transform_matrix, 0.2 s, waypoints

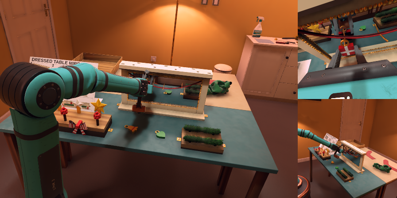R 785 -163 158, 87 4 -48, 5 -100 -1, 41. Base. Camera -316 -377 739, 85 14 -50, 19 -98 5
matrix: 0.484 0.046 0.874 0.785 0.018 -0.999 0.043 -0.163 0.875 -0.005 -0.484 0.158; gripper: 0.041
base: 0.000 0.000 0.000

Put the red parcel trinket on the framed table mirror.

matrix: 0.488 0.038 0.872 0.797 0.019 -0.999 0.033 -0.163 0.873 0.001 -0.488 0.149; gripper: 0.031
